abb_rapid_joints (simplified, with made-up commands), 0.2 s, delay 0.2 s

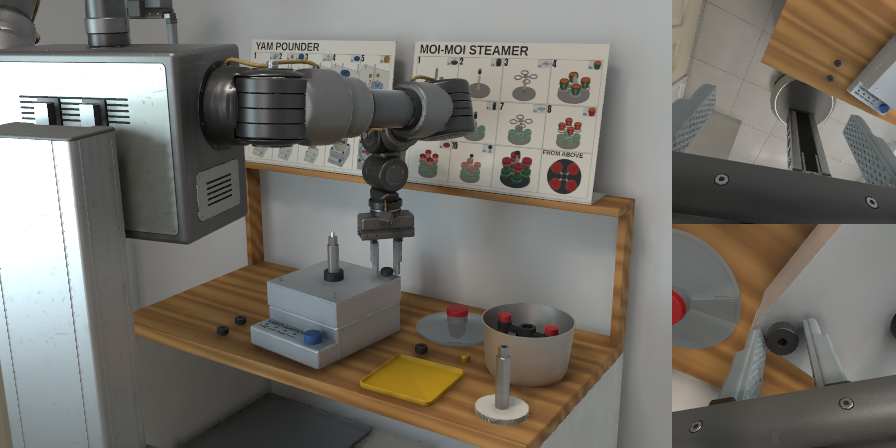R joints 84 29 -104 82 -72 -3 110, 564 -250 144, 0 0 -100, -55 84 0, 34. L joints 143 16 -140 72 -84 56 125, 559 297 589, 0 0 -100, 0 -100 0, 110. Torso joints 925. Camera -965 -808 703, 88 39 -27, 39 -92 -3
T_ROB_R: MoveAbsJ [83.6,28.5,-104.3,81.9,-71.9,-3.4,110.2], v10, fine, tool0;
T_ROB_R: g_MoveTo 33.5;
T_ROB_L: MoveAbsJ [142.9,16.2,-139.9,71.6,-83.8,55.8,125.2], v10, fine, tool0;
T_ROB_L: g_MoveTo 110.0;
Set_torso [924.6];

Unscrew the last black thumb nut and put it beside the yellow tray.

T_ROB_R: MoveAbsJ [83.4,28.5,-104.0,81.6,-72.2,-3.5,116.0], v10, fine, tool0;
T_ROB_R: g_MoveTo 0.0;
T_ROB_L: MoveAbsJ [142.9,16.2,-139.9,71.7,-83.8,55.8,125.2], v10, fine, tool0;
